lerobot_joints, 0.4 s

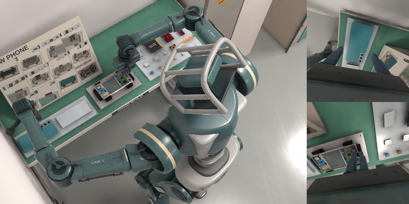R joints 83 20 -92 91 -96 87 -96, 456 -37 55, -1 -1 -100, -21 -98 1, 10. L joints 86 61 -91 77 -91 85 -84, 509 432 76, 0 0 -100, 99 -16 0, 88. Torso joints 413. Base. Camera -268 618 1725, 29 -34 -90, -71 -70 4
{"right_j1.pos": 83.3, "right_j2.pos": 19.6, "right_j3.pos": -91.9, "right_j4.pos": 91.3, "right_j5.pos": -96.2, "right_j6.pos": 86.7, "right_j7.pos": -96.0, "right_grip.pos": 9, "left_j1.pos": 86.1, "left_j2.pos": 61.4, "left_j3.pos": -91.1, "left_j4.pos": 76.6, "left_j5.pos": -90.8, "left_j6.pos": 85.2, "left_j7.pos": -83.7, "left_grip.pos": 80, "t1.pos": 412.8, "forward.pos": 0.0, "left.pos": 0.0, "turn_left.pos": 0.0}

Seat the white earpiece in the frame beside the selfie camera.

{"right_j1.pos": 82.2, "right_j2.pos": 18.2, "right_j3.pos": -92.7, "right_j4.pos": 90.8, "right_j5.pos": -97.2, "right_j6.pos": 85.6, "right_j7.pos": -98.0, "right_grip.pos": 7, "left_j1.pos": 86.1, "left_j2.pos": 61.4, "left_j3.pos": -91.1, "left_j4.pos": 76.6, "left_j5.pos": -90.7, "left_j6.pos": 85.2, "left_j7.pos": -83.7, "left_grip.pos": 80, "t1.pos": 412.8, "forward.pos": 0.0, "left.pos": 0.0, "turn_left.pos": 0.0}
